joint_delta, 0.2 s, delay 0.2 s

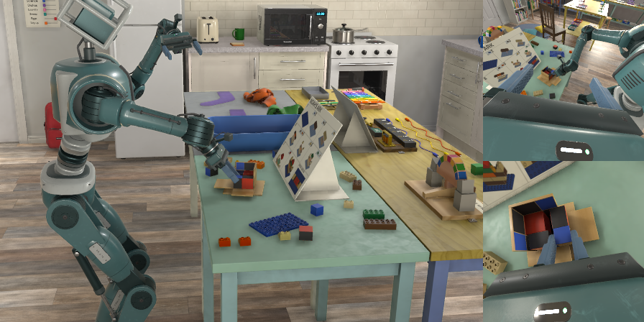R joints 78 25 -105 107 -145 87 111, 498 -97 53, 61 -19 -77, -32 -95 -1, 29. L joints 45 58 6 113 -55 88 -28, 372 236 437, 21 -91 -36, -98 -19 -9, 110. Torso joints 387. Base. Camera 82 -2049 797, 21 92 -32, 98 -22 1

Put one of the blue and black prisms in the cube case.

R499499500499499501502515 B500500500
